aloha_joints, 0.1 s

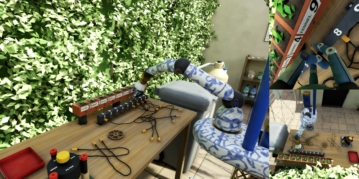R joints -23 57 -45 73 62 40 140, 761 -5 106, 51 3 -86, -86 -4 -51, 19, tips 0 29 102, 9 -1 147, -14 4 149. Torso joints 485. Base. Camera -19 1038 602, 56 -76 -32, -79 -61 4
[-0.401, 0.991, -0.779, 1.268, 1.075, 0.705, 2.435, 0.13, 0.000, 0.029, 0.102, 0.009, -0.001, 0.147, -0.014, 0.004, 0.149, 0.485, 0.000, 0.000, 0.000]

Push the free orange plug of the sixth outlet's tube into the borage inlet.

[-0.401, 0.851, -0.664, 1.457, 1.120, 0.652, 2.122, 0.03, 0.000, 0.029, 0.102, -0.008, 0.000, 0.139, 0.007, -0.001, 0.139, 0.485, 0.000, 0.000, 0.000]
